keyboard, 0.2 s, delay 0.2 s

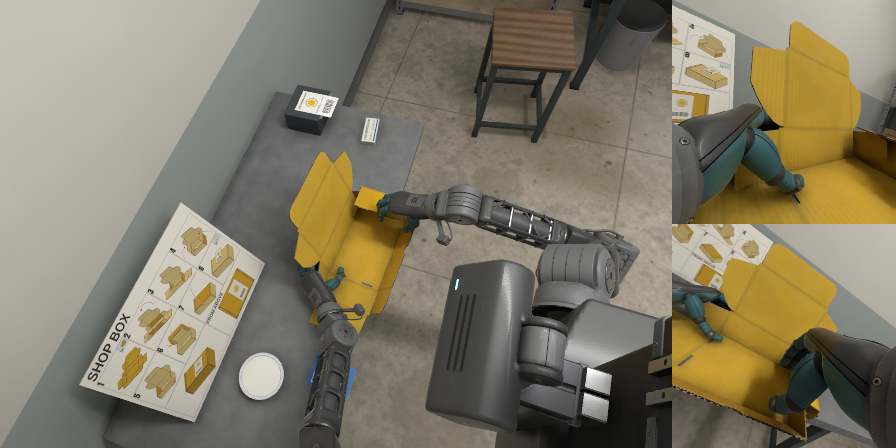R 65 1084 538, -23 97 6, -86 -23 45, 52, tips 15 14 124, 21 80 125, 4 81 125, -12 80 121. L -113 1147 456, 22 55 81, 80 38 -47, 62, tips 20 -9 125, 21 -86 125, 4 -86 125, -12 -87 122. Base. Camera 1973, -7 89 45, 100 8 0

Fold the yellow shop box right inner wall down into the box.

R> f1 s1 e1 z8 thumb 0 -2 0 index 0 2 0 middle 0 -1 0 ring 0 4 0 L> z16 thumb -1 -3 0 index 0 1 0
